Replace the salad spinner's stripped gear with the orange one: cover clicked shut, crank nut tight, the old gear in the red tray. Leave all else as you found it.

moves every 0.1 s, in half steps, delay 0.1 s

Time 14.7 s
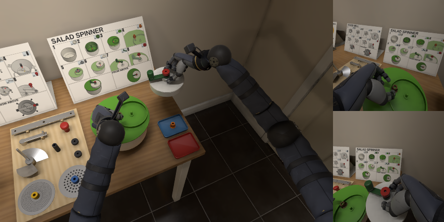C555 R505654399443580481469500595016t516526624i515569626m506545562r490543556l478542551e594650335 L458671367529579555589500454014t515474624i515433625m506456574r490460566l478461560e448672259

hold
R501496498
R503496497t503536485
hold
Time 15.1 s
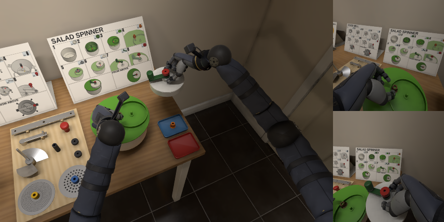C555 R505654399443580481469500595016t516526624i515569626m506545562r490543556l478542551e594650335 L458671367529579555589500453014t515474624i515433625m506456574r490460566l478461560e448672259

hold
hold
hold
R500498498
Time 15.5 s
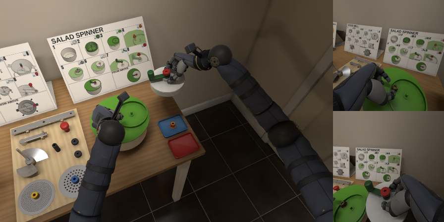C555 R505654399443580481469500595016t515526624i515569626m506545562r490543556l478542551e594650335 L458671367529579555589500453014t515474624i515433625m506456574r490460566l478461560e448672259

L500506502e498496500
L500520510498498500500e503500503
L500530516e508504506
L504528518
